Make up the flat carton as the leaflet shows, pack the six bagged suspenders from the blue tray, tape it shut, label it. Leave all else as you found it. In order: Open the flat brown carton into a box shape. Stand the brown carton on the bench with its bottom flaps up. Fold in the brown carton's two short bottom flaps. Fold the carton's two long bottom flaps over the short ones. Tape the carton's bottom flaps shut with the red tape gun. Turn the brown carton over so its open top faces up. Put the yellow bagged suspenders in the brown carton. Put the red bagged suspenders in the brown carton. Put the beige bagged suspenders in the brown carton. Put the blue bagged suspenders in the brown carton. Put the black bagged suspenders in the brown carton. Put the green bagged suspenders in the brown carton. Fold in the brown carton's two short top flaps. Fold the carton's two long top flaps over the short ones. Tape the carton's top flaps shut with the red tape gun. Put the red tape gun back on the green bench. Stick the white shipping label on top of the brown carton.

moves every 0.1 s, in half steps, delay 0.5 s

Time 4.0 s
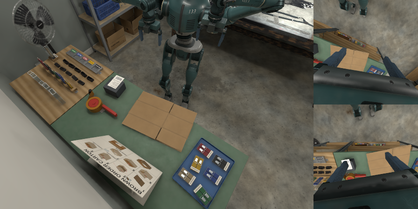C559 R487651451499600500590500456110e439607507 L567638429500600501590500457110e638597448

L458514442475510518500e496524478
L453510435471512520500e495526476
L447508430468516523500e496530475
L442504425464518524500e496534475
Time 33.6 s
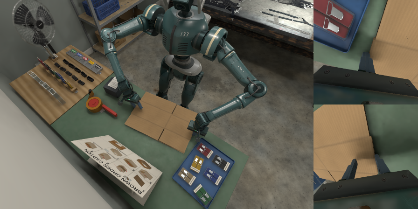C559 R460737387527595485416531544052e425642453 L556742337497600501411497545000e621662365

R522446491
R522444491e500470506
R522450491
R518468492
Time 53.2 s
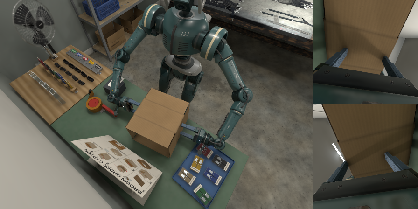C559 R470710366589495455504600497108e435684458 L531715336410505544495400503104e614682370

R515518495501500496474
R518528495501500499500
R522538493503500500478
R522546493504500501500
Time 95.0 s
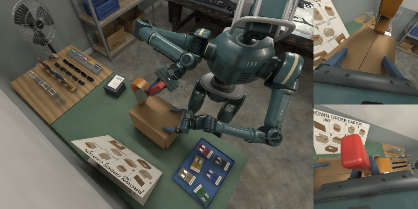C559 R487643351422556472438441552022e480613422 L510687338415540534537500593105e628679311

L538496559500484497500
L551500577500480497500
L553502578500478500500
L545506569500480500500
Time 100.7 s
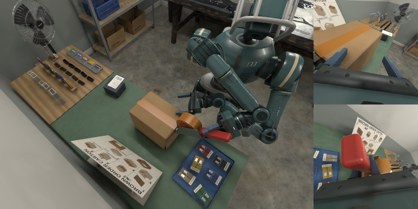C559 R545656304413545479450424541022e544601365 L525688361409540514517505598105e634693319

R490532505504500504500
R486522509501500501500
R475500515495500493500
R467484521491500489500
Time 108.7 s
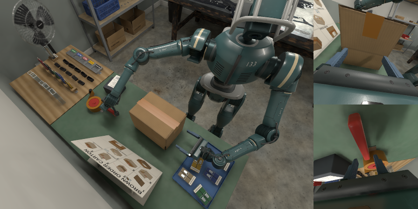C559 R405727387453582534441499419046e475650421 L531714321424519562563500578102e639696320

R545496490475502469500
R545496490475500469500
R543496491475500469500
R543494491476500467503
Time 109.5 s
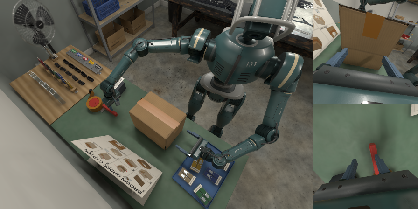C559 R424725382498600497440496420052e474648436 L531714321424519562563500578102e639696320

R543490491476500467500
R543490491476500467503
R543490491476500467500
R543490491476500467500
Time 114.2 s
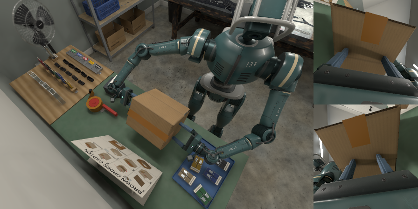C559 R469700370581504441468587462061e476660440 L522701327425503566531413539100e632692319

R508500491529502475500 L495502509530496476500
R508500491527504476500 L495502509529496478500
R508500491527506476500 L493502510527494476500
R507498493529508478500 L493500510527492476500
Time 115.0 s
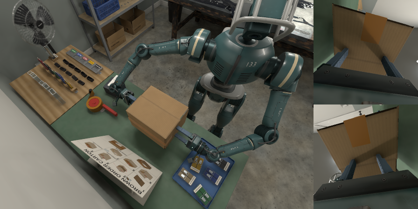C559 R469701369578501437502600504061e476660441 L522702326420500560498400496100e635693318

R508498491529506480500 L493500510526492475500
R508500491530508479500 L495500512524492473500
R508500491532508480500 L493498510524494473500
R508498491530506482500 L493498510524494473500
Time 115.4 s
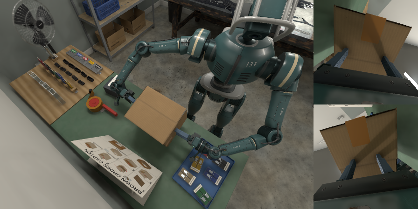C559 R469702369574503433518595524061e476658444 L522702326416502555482405476100e639692317

R507500490530506482500 L495500512524494473500
R507502490533506482500 L495502512526494472500
R507502490533506482500 L495502509526496472500
R508504491532504483500 L495504509523496472500
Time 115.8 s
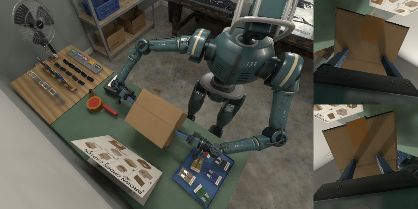C559 R468702369571508430532584543061e477656447 L523702326414508550468415457100e642690314

R508504491532504483500 L495506512523496472500
R508506491533504484500 L495506512524498471500
R508506491533504484500 L495506512524498471500
R508510491533504484500 L495510512524498471500
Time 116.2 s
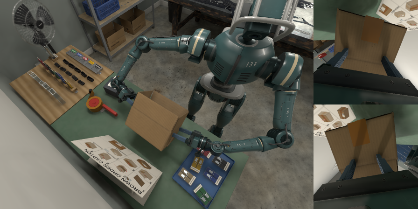C559 R468702368569516430544568559061e477653450 L523703326413515547456432441100e643684310

R508520491533504484500 L495520512524500471500
R507528490533502484500 L493526510524500471500
R505532491533502484500 L493530510523500472500
R507534493533500484500 L495532509523500472500
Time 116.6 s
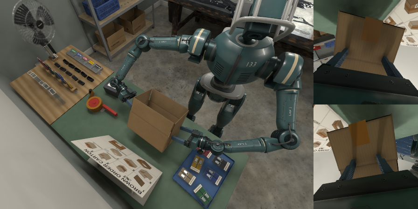C559 R468703368569524432552550570061e477652450 L523704326415523546449450430100e642676306

R508540494535500486500 L495538509524500471500
R508538494526500489500 L495536509519500477500
R510530493514500494500 L495530509
R511520494 L493518510
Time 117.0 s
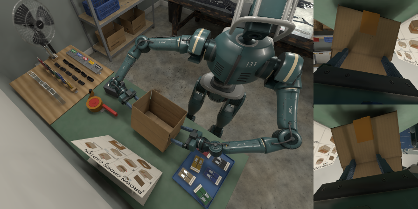C559 R467708368571533437558522578061e476652448 L523708326420533550442478422099e639670304

R510510493
hold
hold
hold
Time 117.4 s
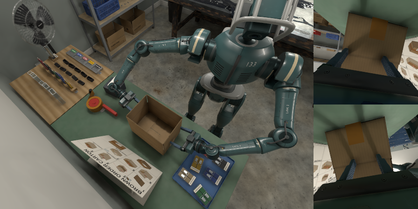C559 R467714368573539444560502580061e475655442 L523715326426539554440498420099e633668304

R497498500503498503500 L503496503498500496500
R488492508506498508500 L515488495495500490500
R478470515514500518500 L522470485488500484500
R474450520515500525500 L529454480482502478497
R475442521510494534500 L544458473472506477500
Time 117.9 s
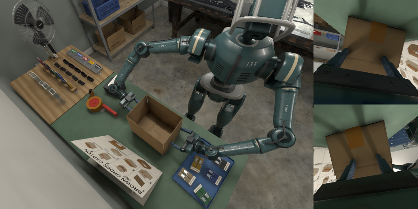C559 R467717368573540445560500580061e475656441 L523718326426540554440499420099e632669305

R478448521505484539503 L564478463464512480494
R481454521496474545500 L584502452455522484500
R482460519489464550504 L598520449453530486495
R483464522488458551500 L607528446453536486500
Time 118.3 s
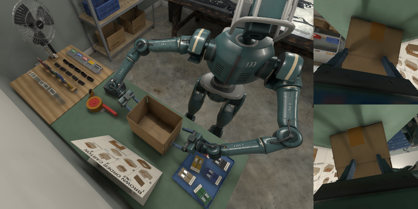C559 R465713370570549448560500580061e475653443 L526713324430549552440500420099e634662302

R483464522489456550506 L608530444454538485494
R483464522494454548500 L607528443454540482500
R481462523496452545500 L607528443457542482495
R481462523499450543500 L608526444459542479500e541478502
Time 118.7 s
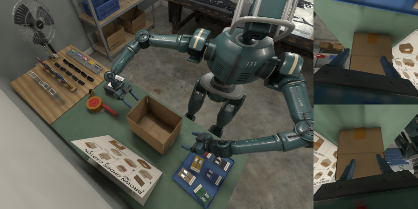C559 R461703374560567456550512586061e477646451 L538709317441568544433489426092e638642299

R483462522500448541504 L609526446462544479496e550494502
R483462522502448540500 L608524444465546476500e548510501
R481460523506446538500 L607524443468546473500e550514502
R481460523509444535500 L607524443471546473500e548516504
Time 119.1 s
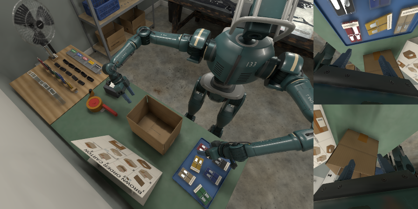C559 R457695379542585469507532595067e478643456 L563716305462588529413476458077e648633298

R481460521510444534500 L600522448473542473500e543518504
R481460521514444532500 L564512466485526481500
R484462521515448528500 L524504489494510492500
R488476513511466518500
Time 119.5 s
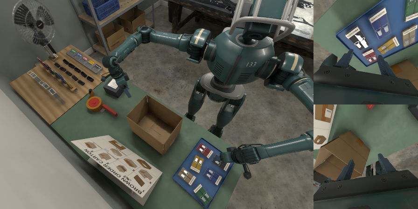C559 R453687384524595482463526589071e479642458 L586721293483598513402484494072e658631299

R495492506
hold
hold
hold
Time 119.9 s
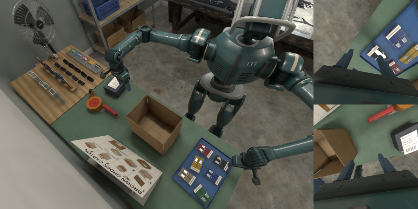C559 R449678389505600497426506567071e478641457 L602725284500600500402500520072e666634299

hold
B500500496
B502498483
B503495465
B505492449
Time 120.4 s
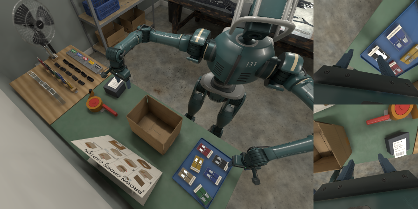C559 R448676390500600500420500560071e478640456 L602725285500600500402500520072e666634299

B506490438
B506489434
B506490435
B505491443
B504494456
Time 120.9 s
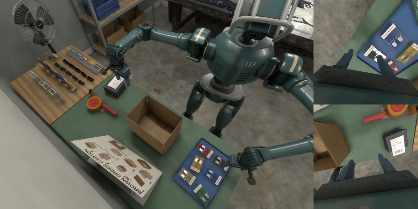C559 R446676397500600500423500563071e479640462 L596725285500600500403500524072e659634297

B502496474
L501500499
hold
hold
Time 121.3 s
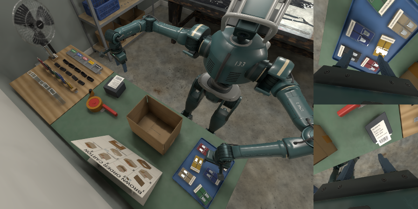C559 R441676428500600500436500577071e485640485 L567725289500600500409500542072e632634289

hold
hold
L506524508500502500497
L509548514500504500497e500530497
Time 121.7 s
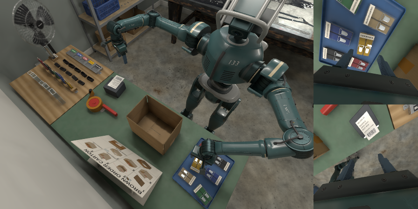C559 R440676443500600500443500582071e490640496 L553725294500600500413500550072e618634288

L509558514e497544497
L503552508e496538499
L502546504
L501538501
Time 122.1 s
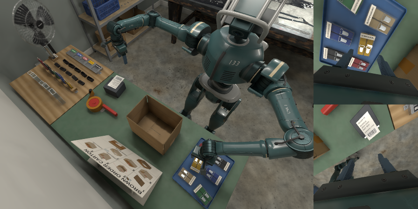C559 R440676442500600500443500582071e490640495 L554725293500600500413500549072e619634288

L500524500
hold
hold
L500498500500500500485
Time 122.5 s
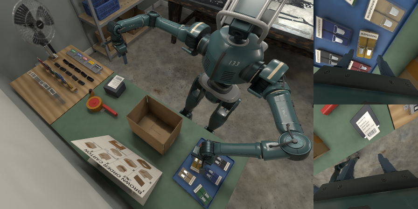C559 R441676442500600500443500582071e490641495 L555734296500600500414500551069e618641287

hold
L500500500
hold
hold
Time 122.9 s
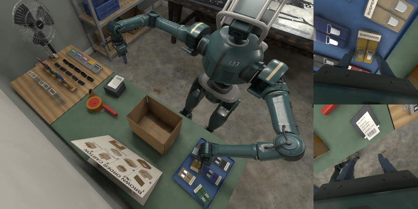C559 R440676442500600500443500582071e490641495 L556741296500600500414500551069e617644287

hold
hold
hold
L501502501
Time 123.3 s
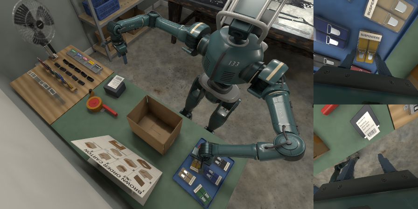C559 R440676442500600500443500582071e490641495 L556740296500600500414500551058e617644287

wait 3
L501480501
L501454501
L497414500
L495386506500502500500
L486368512500504500500e519438503
L478364521500506500500e503434508
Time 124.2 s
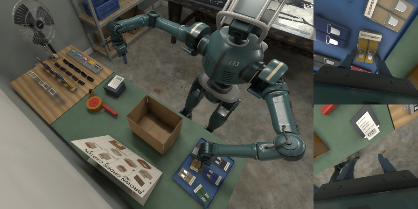C559 R440676442500600500443500582071e490641495 L556740296500600500414500551058e617644287

L473366524501506499500
L469374528501506499500
L460390534500506500500
L451410545500504500500
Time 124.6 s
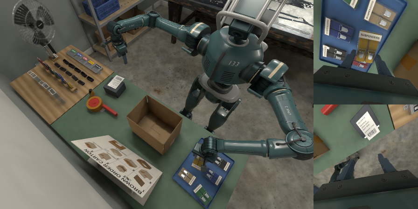C559 R440676442500600500443500582071e490641495 L555725296500600500414500551058e622637287

L432438560500504500500
L415460574e407470534
L403482585500504500500e393480543
L398494591e388492552
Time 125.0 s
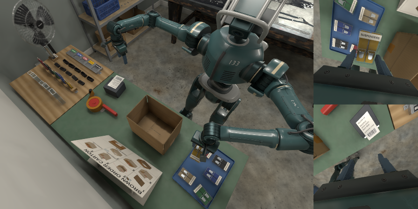C559 R440676442500600500443500582071e490640495 L550697301500600500416500555058e621624289

L396502592e389502559
L398502591501502501500
L398500591
L396502589499504501500
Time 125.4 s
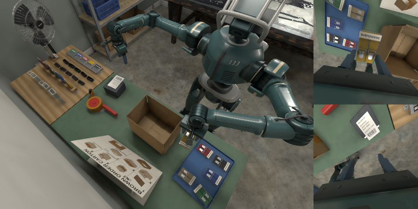C559 R440676442500600500443500582071e490640495 L534682315500600500418500557058e607617294

L398508588
L404518583500502503500
L428542564500502503500
L455570537
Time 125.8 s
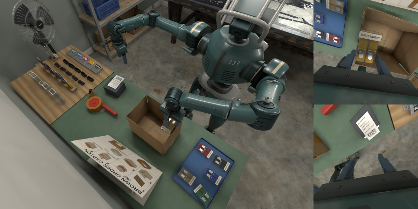C559 R440676442500600500443500582071e490640495 L513682334501600501419500559058e584616307

L478604512
L490626502
L497636497
L499636499
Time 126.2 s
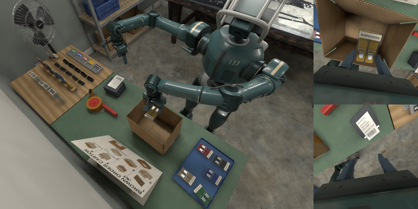C559 R440676442500600500443500582071e490640495 L492684352501600500420500560058e564622327

L499632499
L500620500
L500590497
L500558500501502501512
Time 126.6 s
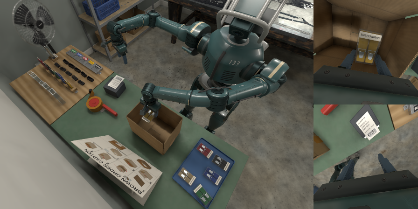C559 R440676442500600500443500582071e490640495 L488703355500600500421500561058e558635335

L500528500
hold
L499500499
L499490499
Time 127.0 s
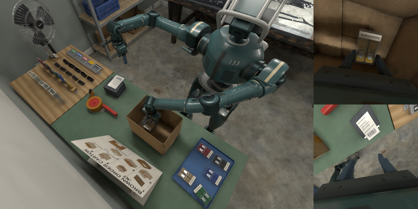C559 R440676442500600500443500582071e490640495 L488731355501600500421501561058e556651339

L500446500
L501396499
L501368499
L501364501499498499500
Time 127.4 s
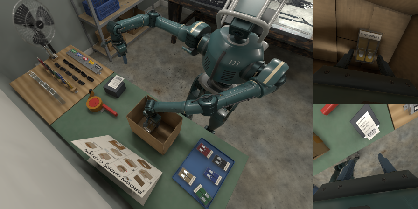C559 R440676442500600500443500582071e490640495 L488739355500600500421500562070e556657341

L501366501
L503370500500494500500
L512386492501488499500
L529408483501482499500e526432475
